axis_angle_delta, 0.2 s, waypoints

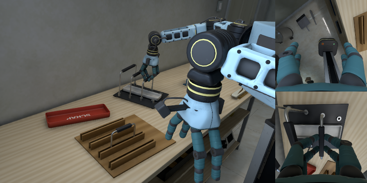R 265 -614 122, 4 -5 -100, -69 72 -6, 7, tips 19 -10 130, 19 13 130, -19 12 130, -19 -10 129. L 471 160 273, 0 0 -100, 0 -100 0, 112, tips 19 66 131, 19 -66 131, -19 -66 131, -19 66 131. Base. Camera 716 485 585, -31 -85 -42, -95 30 8

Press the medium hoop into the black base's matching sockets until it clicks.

right position: 0.0 0.0 0.4; rotation: 0.84 0.53 0.02 0.3; gripper: 0.0; thumb: 0.0 2.8 -1.7; index: 0.0 -4.1 -3.1; middle: 0.0 -4.1 -3.1; ring: 0.0 3.8 -3.0
left position: 0.1 -0.2 0.1; rotation: 0.77 -0.63 0.11 0.1
base: 0.0 0.0 0.0
